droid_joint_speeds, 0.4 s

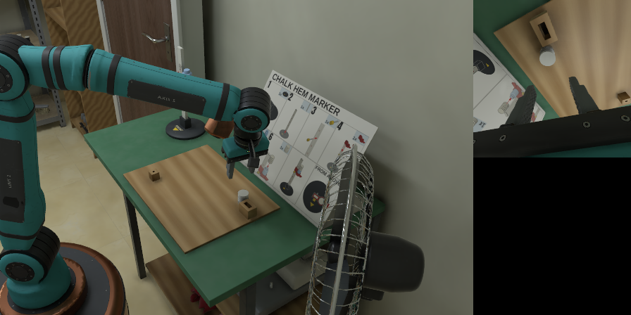R joints 34 6 100 15 82 -117, 608 -298 908, 4 27 -96, -99 16 0, 53. Camera 75 -1102 1611, 45 69 -56, 84 -54 0

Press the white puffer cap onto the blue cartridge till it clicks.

[0.02, 0.03, 0.07, 0.00, -0.11, -0.04, 0.51]
